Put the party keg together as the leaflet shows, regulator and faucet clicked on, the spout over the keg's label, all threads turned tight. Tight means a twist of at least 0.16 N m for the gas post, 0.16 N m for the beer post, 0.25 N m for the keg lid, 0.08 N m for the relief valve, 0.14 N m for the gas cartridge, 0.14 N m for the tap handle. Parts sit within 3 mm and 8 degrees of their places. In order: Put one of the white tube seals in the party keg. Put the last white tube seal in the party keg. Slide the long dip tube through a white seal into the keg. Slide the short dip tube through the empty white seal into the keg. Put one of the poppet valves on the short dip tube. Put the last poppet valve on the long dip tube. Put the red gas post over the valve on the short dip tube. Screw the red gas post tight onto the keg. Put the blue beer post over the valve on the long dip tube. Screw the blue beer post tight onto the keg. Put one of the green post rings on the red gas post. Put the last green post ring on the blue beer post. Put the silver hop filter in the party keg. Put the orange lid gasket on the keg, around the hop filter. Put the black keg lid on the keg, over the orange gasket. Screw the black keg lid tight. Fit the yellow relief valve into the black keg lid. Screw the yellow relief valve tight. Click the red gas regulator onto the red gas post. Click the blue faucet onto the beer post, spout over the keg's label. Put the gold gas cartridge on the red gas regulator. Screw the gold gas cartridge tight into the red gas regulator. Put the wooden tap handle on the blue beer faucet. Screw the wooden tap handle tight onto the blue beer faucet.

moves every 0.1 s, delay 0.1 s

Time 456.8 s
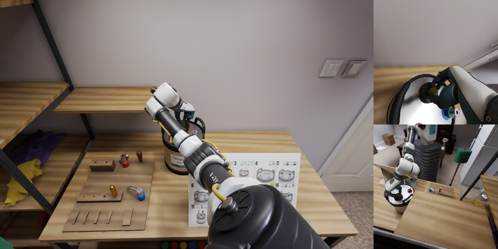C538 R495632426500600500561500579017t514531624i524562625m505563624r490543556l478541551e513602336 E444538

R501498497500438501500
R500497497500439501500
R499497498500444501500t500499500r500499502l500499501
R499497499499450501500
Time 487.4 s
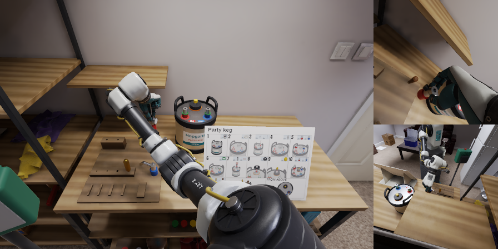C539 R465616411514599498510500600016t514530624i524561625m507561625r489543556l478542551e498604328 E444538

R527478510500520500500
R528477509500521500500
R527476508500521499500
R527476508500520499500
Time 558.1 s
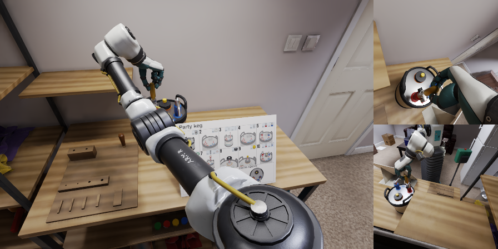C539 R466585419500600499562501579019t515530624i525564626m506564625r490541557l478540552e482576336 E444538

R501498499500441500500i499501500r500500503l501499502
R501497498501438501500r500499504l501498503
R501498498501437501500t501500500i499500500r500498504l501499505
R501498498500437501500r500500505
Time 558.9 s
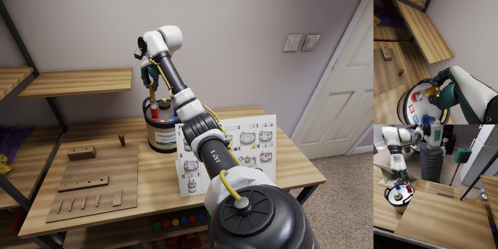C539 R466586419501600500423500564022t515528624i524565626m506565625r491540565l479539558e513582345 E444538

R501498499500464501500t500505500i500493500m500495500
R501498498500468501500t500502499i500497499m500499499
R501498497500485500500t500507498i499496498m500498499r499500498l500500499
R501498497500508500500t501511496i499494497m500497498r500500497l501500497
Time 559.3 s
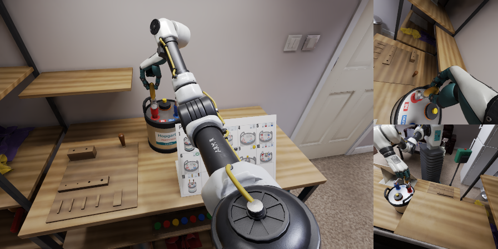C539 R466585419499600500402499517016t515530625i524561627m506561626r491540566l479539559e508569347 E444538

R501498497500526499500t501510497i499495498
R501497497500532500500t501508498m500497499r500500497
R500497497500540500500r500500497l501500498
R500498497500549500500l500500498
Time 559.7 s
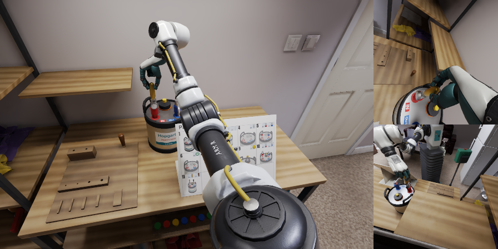C539 R466586419500600500407500538015t514532624i524561625m507562625r490540563l479539557e512575346 E444538

R500498497500556500500t502508498m500495498r500500497l500500498
R499498497500560500500t503509498i499494498l500500498
R499498498500563500500i499493498r500500497l500501498
R499498497500564500500t503510497
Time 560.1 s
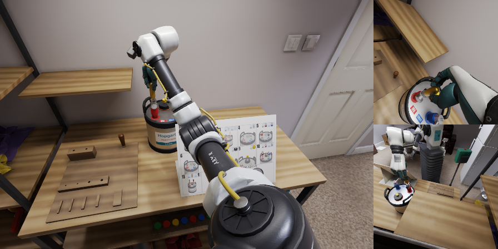C539 R466586419499600500463500593015t514532624i524561625m507562625r491540559l479539554e504587341 E444538

R500498497500563499500m499495498r499501498l500501498
R500498497499561499500
R499498498499554499500
R499497498500545499500i498493498r500501499l500501499
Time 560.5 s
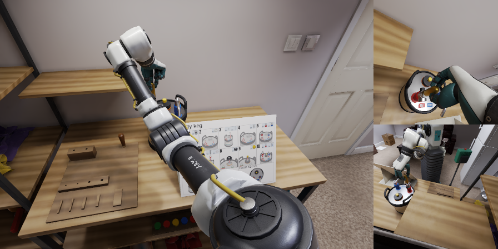C539 R466586419499600500533500594014t515532624i525561626m506562625r490541557l479540552e490583337 E444538

R500497498500537499500
R500498498499533499500
R500498497499525500500m500496499r500502499l500501500
R500497497500514500500
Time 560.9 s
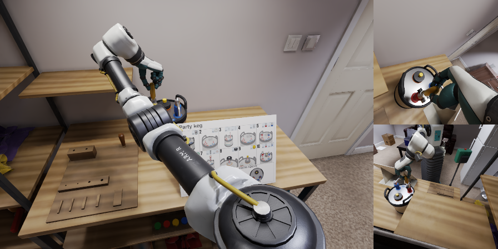C539 R466586419500600500577500564014t515532624i524561626m506561625r490542556l478541551e479569336 E444538

hold
hold
hold
R500498497500488500500t501505499i499496499m500498499
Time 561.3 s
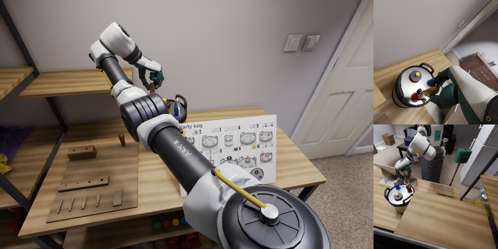C539 R466586419500600500584500554014t515532624i524561626m506561625r490543556l478542551e477563336 E444538

R500498497500477500500t499500500i500499500m500499500
R501498497500469500500t500498500i500502500m500502500
R501498497500466500500t500497500i500503500m500504500
R501498498500458500500m500503500
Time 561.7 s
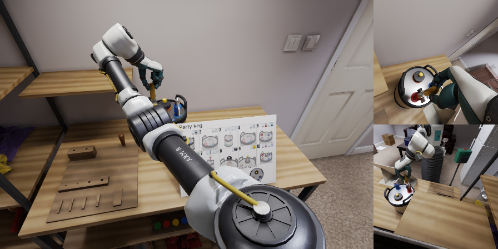C539 R466586419500600500569500572016t515531624i525563626m506562625r490543556l478542551e481573336 E444538

R501498498500448500500t500499500
R502498499500441500500
R502498498501438500500
R501497498500437501500i500501500
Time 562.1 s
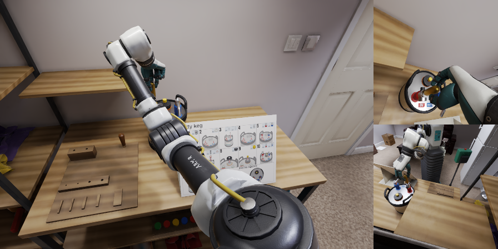C539 R466586419500600499513501599021t515529624i524565626m506565625r490543556l478542551e494585339 E444538

R500497498500437501500r500499502l500500503
R500497499500439501500r500498506l501498505
R501498499500441501500t500502500i499495499m500497500r500497510l501497508
R501497499500449501500t500504500i499493499m500495500
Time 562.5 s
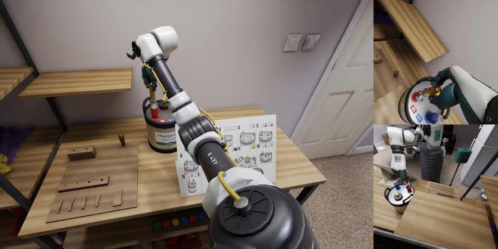C539 R466586419501600500435501576021t515529624i524566626m506565625r490542558l478541553e511584344 E444538

R501497499500458501500m500495500
R500498499500465501500t500504500i500499500m500500499
R501498498500469501500t500503499i500499499m500498499
R501498498500487500500t500508498i499497499m500496498r500500498l500501498
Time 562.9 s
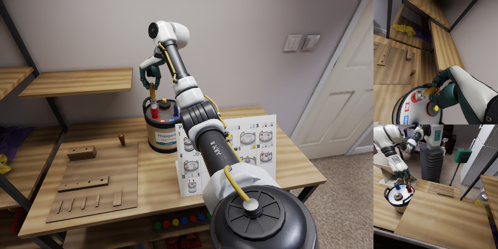C539 R466586419500600500402500522016t516531625i524562626m506563625r490540566l479539559e508569347 E444538

R501498497500510500500i499496499r500500497l501500497
R501498497500527500500t499506498m500497499
R501498497500533500500m500497499r500500497l501501498
R501498498500541500500i500498499r500500497l500500498
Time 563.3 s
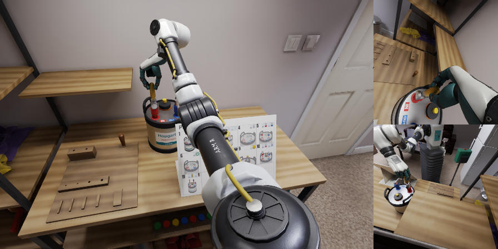C539 R466586419500600500404500529015t515532624i523561625m506562625r490540563l479539557e511573347 E444538

R500498498500549500500l500500498
R500499498500557500500m500495498r500500497l500500498
R499498498500561500500t501506498i499497499l500501498
R500498498500563500500t502507498i499496499m500494498r500501497l500501498
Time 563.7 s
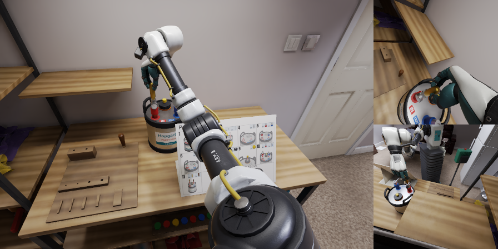C539 R466586419500600500438500579015t514532624i524561625m506563626r490540560l479540555e512584344 E444538

R500498498500563499500t502508498l500501498
R500498498500563499500l500501498
R500498498499562499500t501508498r500501498
R500498497500555499500l500501499
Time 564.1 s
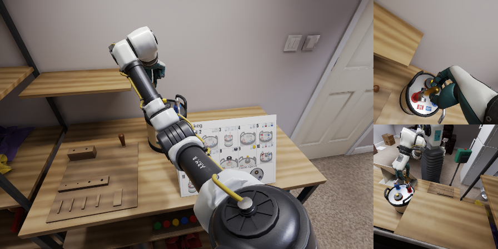C539 R466586419499600500515500599014t515532624i524561625m506562625r490541558l478541552e494585338 E444538

R500498497500544499500
R501498497500535499500r499502499
R501498498499532500500m500495498r499501500
R501498498499517500500t500504499i500498499m500498499
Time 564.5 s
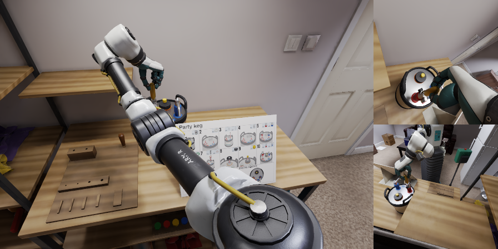C539 R466586419500600500570500571014t515532624i524561625m506562626r490542556l478542551e481573336 E444538

R501498497500495500500t500499500i500501500m500501500r501499500
R501498497500476500500t500498500i500503500m500502500
R501498497500469500500t500498500m500502500
R501498498500461500500
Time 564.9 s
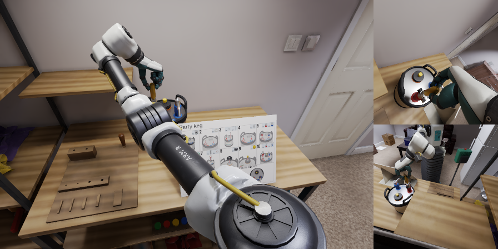C539 R466586419500600500572500569017t516531624i524563625m506564626r491542556l478542551e480572336 E444538

R501499498501452500500
R501498498501442500500
R501498498500439500500
R501497498500437500500
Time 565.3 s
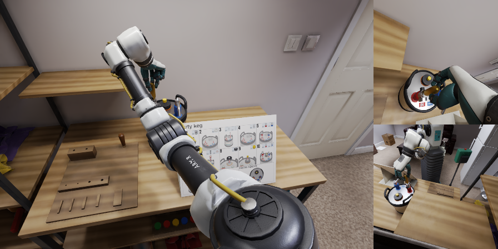C539 R466586419500600500521500598020t515530624i524564625m506565626r491542556l478542551e492585338 E444538

R501497498500437501500
R501497498500438501500
R501497499500440501500
R500497499500445501500t500504500i500496500m500494499r499499510l501497509
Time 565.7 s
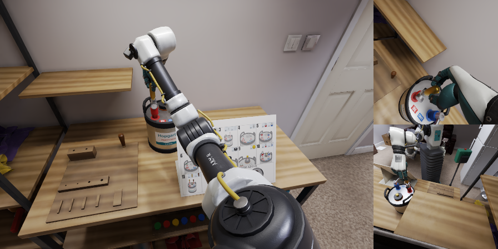C539 R466586419501600500442500581020t515530624i524564625m506565626r491542556l478542551e511585343 E444538

R500497499500454502500
R500498499499463501500i500498500
R501498499499467500500t500502499m500500499l500500502
R500498497500473500500t500506498i499497499m500499499r500500499l500500498
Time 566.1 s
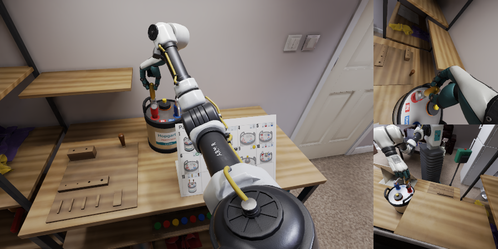C539 R466586419500600500405500531015t516531624i524562626m506561625r490540565l479539559e511574347 E444538

R500498496501484501500t500509497i499495498m500497498r500500497l501500497
R500498496501494500500
R501497497500499500500t500509498i499496499m500496499r500500497l501501497
Rt500507498i499497499m500497499r500500497
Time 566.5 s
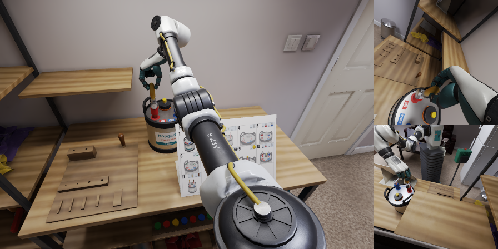C539 R466586419500600500400500507014t516532624i524561625m506562625r490540563l479539557e506565347 E444538

Rt500506499i499498500m500498500l500500498
Rr500500497l500500498
Rl500500498
R501498497500506500500r500501498l500501498
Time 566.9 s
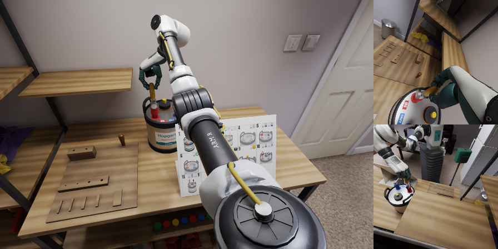C539 R466586419500600500400500507015t515532624i523562625m506562625r490540560l479539555e505565347 E444538

R501498497500517500500
R501498497500527500500
R500498497500531500500r500501499l500501499
R500498497500537500500
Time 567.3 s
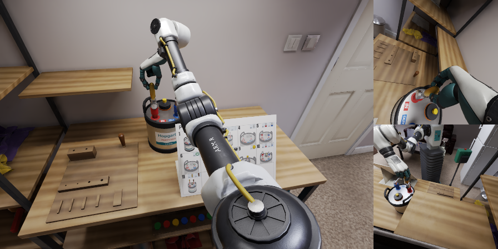C539 R466586419500600500403500525015t514532624i523562625m506562626r490541559l479540553e510572347 E444538

R500499497500546500500
R500499497500554500500
R499498498500560500500t502507498i500496499m500496498r500501499
R499498498500562500500t502508498m500495498
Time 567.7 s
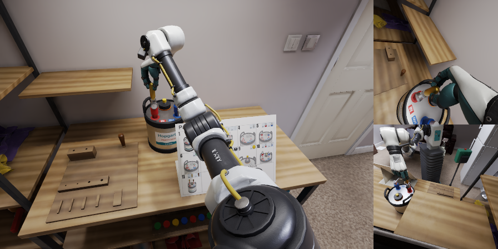C539 R466586419500600500432500573015t514533624i523562626m506563626r490542558l478541552e513583344 E444538

R499498498500563500500r500501498l500500499
R500499498499563500500
R500498498499562499500
R500498497499558499500
